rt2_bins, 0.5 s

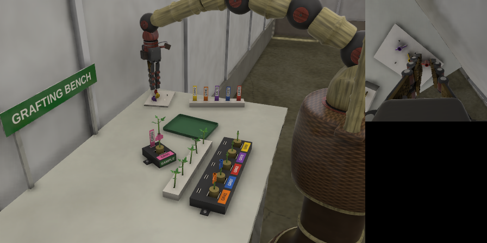R 842 153 61, -1 0 -100, 95 -32 -1, 18. Base. Camera -208 1210 669, 56 -68 -48, -77 -63 -1

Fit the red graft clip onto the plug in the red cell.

0 128 128 127 128 128 128 220 128 128 128
